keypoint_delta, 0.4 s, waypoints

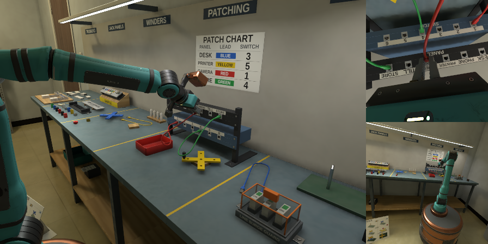R 57 265 966, 51 62 60, -76 0 65, 12. Base. Camera 1284, 0 31 95, 100 0 0

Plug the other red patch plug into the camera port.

R505503501491500508508500493 B500500500
